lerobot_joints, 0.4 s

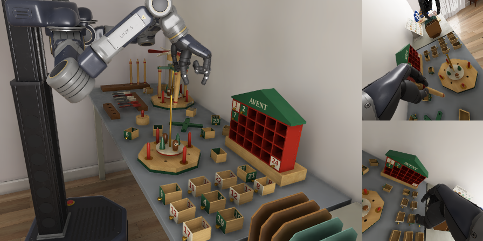R joints 76 82 -50 87 75 -92 3, 483 -451 371, 0 0 -100, 100 0 0, 22, tips 15 21 124, 15 73 126, 7 43 74, -10 40 66, -21 39 59. L joints 8 90 -67 80 79 -78 14, 492 -98 337, -5 1 -100, -55 83 3, 6, tips 16 -36 124, 23 -52 125, 6 -61 125, -10 -43 56, -22 -42 51. Torso joints 579. Base. Camera 293 -1262 568, 17 91 -37, 98 -17 4
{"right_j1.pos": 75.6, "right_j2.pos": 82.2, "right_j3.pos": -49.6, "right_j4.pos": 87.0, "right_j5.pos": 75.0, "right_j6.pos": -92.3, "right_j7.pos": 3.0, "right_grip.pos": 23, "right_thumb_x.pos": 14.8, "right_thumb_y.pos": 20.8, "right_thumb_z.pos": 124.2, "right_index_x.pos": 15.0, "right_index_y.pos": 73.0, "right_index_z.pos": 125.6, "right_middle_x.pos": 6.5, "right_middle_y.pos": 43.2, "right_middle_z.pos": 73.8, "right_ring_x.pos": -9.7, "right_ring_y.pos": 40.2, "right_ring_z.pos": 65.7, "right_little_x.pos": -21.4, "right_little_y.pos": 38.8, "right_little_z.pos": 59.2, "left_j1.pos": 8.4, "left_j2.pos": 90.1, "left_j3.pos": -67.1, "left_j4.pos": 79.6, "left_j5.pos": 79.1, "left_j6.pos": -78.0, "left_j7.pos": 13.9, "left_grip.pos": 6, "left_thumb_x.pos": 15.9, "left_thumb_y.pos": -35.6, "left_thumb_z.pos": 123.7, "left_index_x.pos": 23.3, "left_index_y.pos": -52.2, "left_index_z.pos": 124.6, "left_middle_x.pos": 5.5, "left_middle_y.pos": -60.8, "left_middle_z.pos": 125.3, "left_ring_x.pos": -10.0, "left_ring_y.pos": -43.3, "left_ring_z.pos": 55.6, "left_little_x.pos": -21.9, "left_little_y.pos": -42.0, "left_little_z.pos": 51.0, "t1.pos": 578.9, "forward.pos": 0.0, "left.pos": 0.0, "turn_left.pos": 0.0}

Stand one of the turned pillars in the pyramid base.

{"right_j1.pos": 75.5, "right_j2.pos": 82.6, "right_j3.pos": -49.4, "right_j4.pos": 86.9, "right_j5.pos": 75.1, "right_j6.pos": -92.5, "right_j7.pos": 3.1, "right_grip.pos": 23, "right_thumb_x.pos": 14.9, "right_thumb_y.pos": 20.9, "right_thumb_z.pos": 124.2, "right_index_x.pos": 15.5, "right_index_y.pos": 72.9, "right_index_z.pos": 124.8, "right_middle_x.pos": 6.5, "right_middle_y.pos": 43.3, "right_middle_z.pos": 74.0, "right_ring_x.pos": -9.8, "right_ring_y.pos": 40.2, "right_ring_z.pos": 65.4, "right_little_x.pos": -21.2, "right_little_y.pos": 38.8, "right_little_z.pos": 59.3, "left_j1.pos": -10.0, "left_j2.pos": 91.0, "left_j3.pos": -66.7, "left_j4.pos": 53.5, "left_j5.pos": 84.0, "left_j6.pos": -74.3, "left_j7.pos": -9.0, "left_grip.pos": 0, "left_thumb_x.pos": 14.7, "left_thumb_y.pos": -48.3, "left_thumb_z.pos": 119.6, "left_index_x.pos": 23.3, "left_index_y.pos": -51.2, "left_index_z.pos": 124.6, "left_middle_x.pos": 5.5, "left_middle_y.pos": -49.8, "left_middle_z.pos": 120.3, "left_ring_x.pos": -10.1, "left_ring_y.pos": -43.5, "left_ring_z.pos": 55.4, "left_little_x.pos": -21.3, "left_little_y.pos": -41.2, "left_little_z.pos": 51.3, "t1.pos": 577.7, "forward.pos": 0.0, "left.pos": 0.0, "turn_left.pos": 0.0}
